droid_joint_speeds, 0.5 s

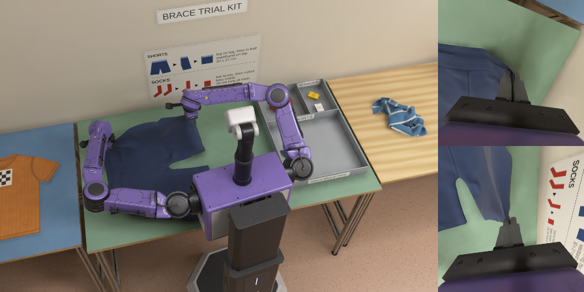R joints 130 4 71 86 81 89 -37, 516 67 244, 41 -2 -91, 91 -3 41, 3. L joints 123 72 53 93 -62 -79 -54, 567 438 105, 30 -3 -95, 95 -7 30, 8. Torso joints 674. Base. Camera -764 402 1770, 56 -21 -80, -34 -94 1

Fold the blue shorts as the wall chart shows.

[-0.03, -0.01, -0.01, -0.05, 0.00, -0.01, -0.03, 1.00, -0.04, -0.05, 0.00, -0.06, 0.02, 0.03, -0.03, 0.92, 0.000, -0.233, 0.000, 0.000]
